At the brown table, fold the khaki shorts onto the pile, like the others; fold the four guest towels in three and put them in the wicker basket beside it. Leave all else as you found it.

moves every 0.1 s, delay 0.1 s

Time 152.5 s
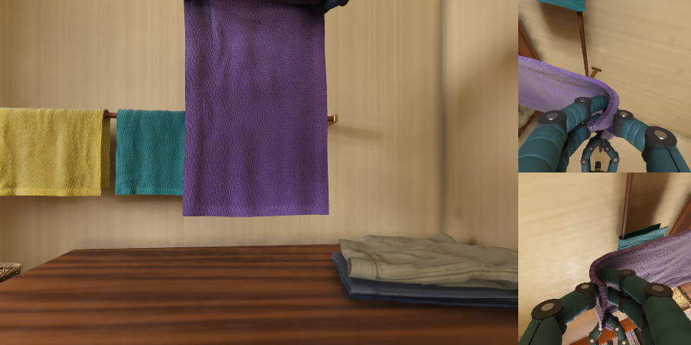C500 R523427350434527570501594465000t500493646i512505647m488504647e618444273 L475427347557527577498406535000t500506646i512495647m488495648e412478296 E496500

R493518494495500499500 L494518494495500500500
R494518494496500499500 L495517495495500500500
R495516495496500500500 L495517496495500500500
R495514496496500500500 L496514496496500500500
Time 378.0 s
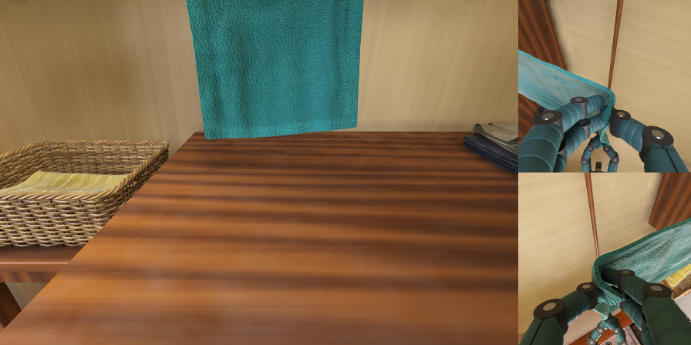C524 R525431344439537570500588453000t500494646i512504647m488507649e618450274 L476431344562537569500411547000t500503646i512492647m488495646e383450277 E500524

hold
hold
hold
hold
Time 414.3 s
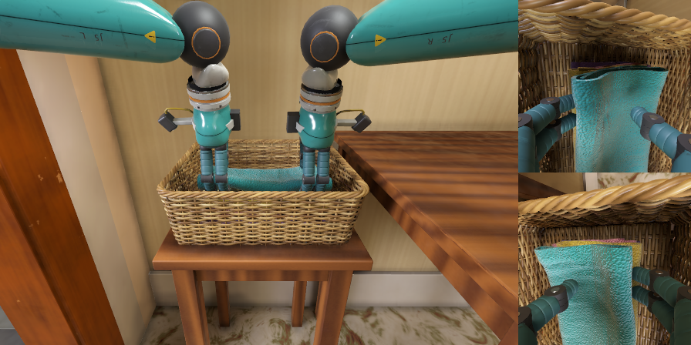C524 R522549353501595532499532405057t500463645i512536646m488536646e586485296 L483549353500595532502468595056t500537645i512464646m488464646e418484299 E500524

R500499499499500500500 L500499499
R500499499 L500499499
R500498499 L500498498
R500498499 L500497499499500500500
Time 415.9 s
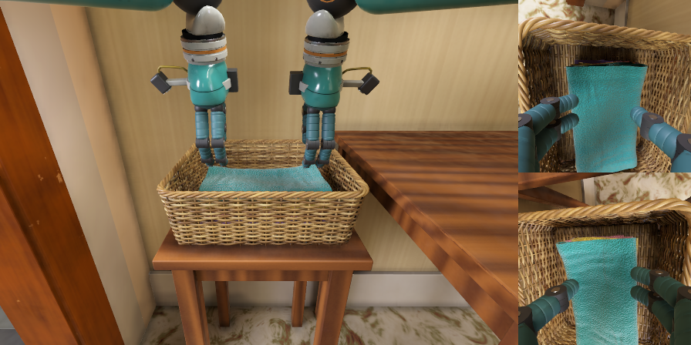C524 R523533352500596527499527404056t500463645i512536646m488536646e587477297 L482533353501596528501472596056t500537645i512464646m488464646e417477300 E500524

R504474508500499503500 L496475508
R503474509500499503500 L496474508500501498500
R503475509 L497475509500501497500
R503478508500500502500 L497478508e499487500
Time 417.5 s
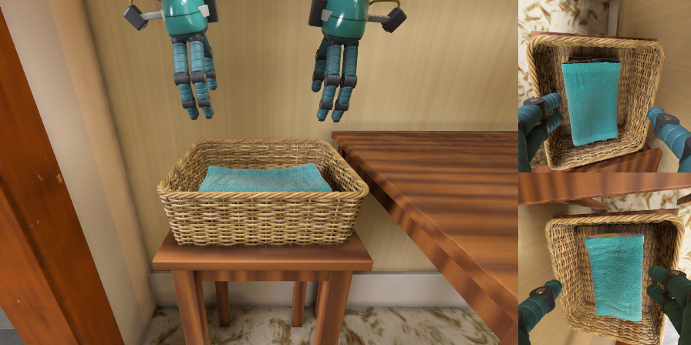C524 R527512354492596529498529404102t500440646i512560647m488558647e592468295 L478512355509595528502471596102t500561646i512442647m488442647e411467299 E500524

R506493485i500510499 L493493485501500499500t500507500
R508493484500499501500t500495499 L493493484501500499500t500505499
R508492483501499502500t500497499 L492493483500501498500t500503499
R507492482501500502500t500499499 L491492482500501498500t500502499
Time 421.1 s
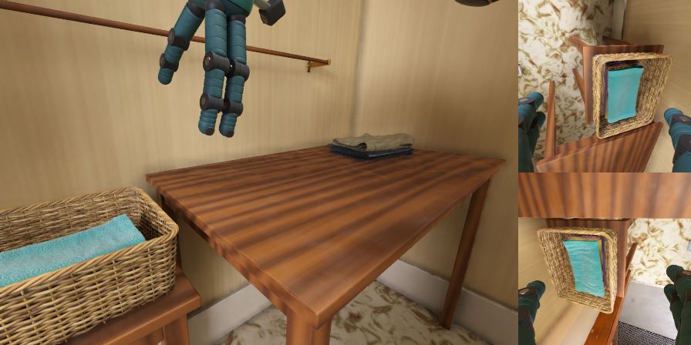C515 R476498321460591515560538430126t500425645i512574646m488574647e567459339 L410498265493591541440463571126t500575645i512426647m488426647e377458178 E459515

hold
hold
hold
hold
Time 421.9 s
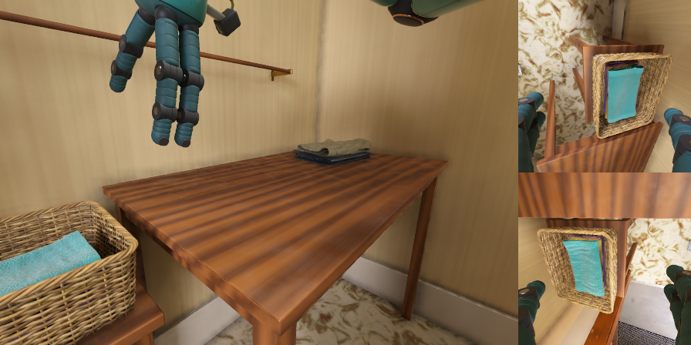C514 R468498318459591511566538435126t500425645i512574646m488574647e558459344 L407498258489591541434463565126t500575645i512426647m488426647e382459168 E454514

hold
hold
hold
hold
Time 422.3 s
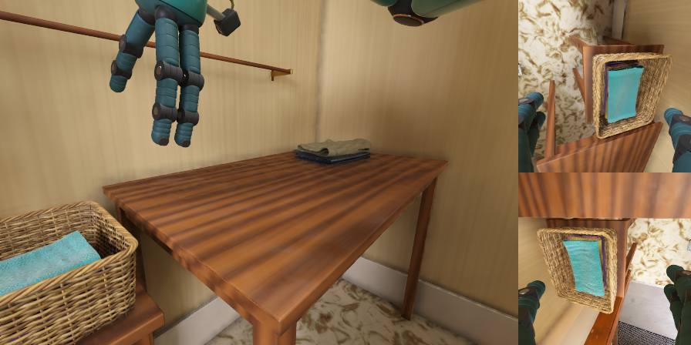C514 R468498318459591511566538435126t500425645i512574646m488574647e558459344 L407498258489591541434463565126t500575645i512426647m488426647e382459168 E454514

done
